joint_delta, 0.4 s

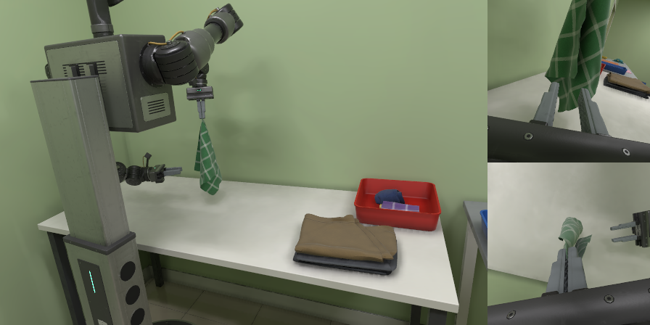R joints 112 -2 -113 92 -73 34 151, 453 -38 406, -23 -13 -97, -50 87 0, 2. L joints 22 40 -90 88 31 29 39, 399 90 163, 47 -88 5, -88 -47 0, 28. Torso joints 928. Base. Camera -716 -918 636, 82 49 -30, 49 -87 -8

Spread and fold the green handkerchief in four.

R500501500500500500500499 L515464506490482472496500 B500500500
